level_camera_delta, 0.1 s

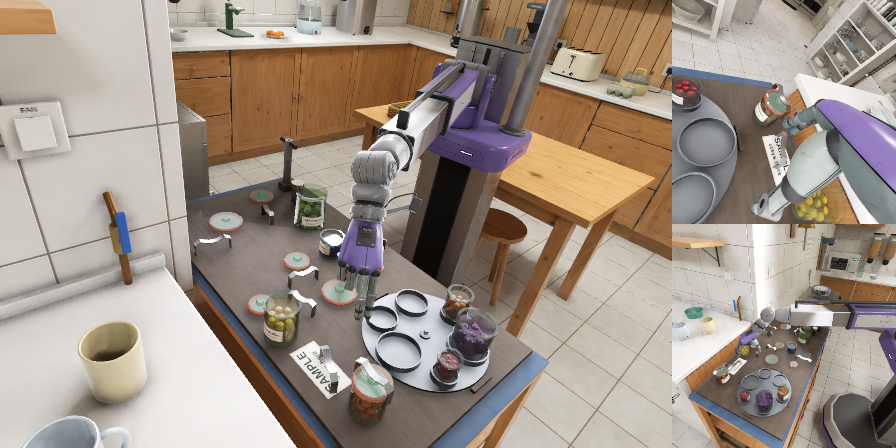R 113 525 590, 1 100 0, -10 0 -99, 93, tips 15 -9 122, 24 100 120, 7 101 123, -8 32 78, -18 32 70. Base. Camera 674, 6 54 84, 99 -11 0

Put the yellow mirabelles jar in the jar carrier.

R447498501500519501499t500502500i501501500m500500501r500500500l500500500
